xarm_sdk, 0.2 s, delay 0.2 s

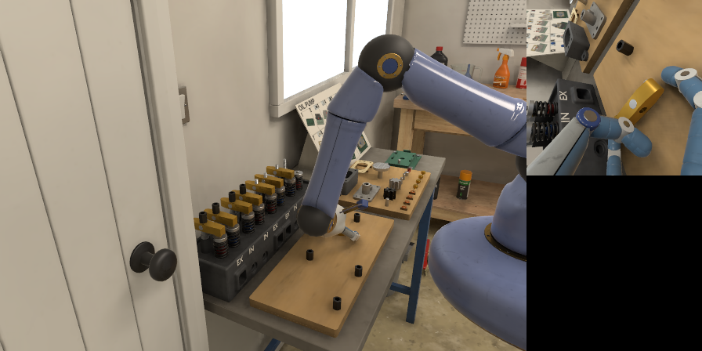R 481 -53 61, 17 -86 -48, -8 47 -88, 90, tips 0 27 99, 57 32 146, -57 33 147. Base. Camera 141 823 594, 49 -77 -40, -85 -52 -3
arm.set_servo_cartesian([480.8, -52.5, 60.9, -118.6, 0.7, -169.3])
arm.set_gripper_position(537)
arm.move_thumb(0.0, 27.4, 99.3)
arm.move_index(56.8, 32.3, 146.3)
arm.move_middle(-56.9, 33.0, 146.7)
base.move(0.0, 0.0, 0.0)

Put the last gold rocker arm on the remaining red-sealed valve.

arm.set_servo_cartesian([480.8, -52.6, 60.9, -118.6, 0.7, -169.3])
arm.set_gripper_position(367)
arm.move_thumb(0.0, 28.4, 101.5)
arm.move_index(44.0, 25.1, 146.9)
arm.move_middle(-46.9, 27.0, 146.7)
base.move(0.1, -0.1, 0.0)
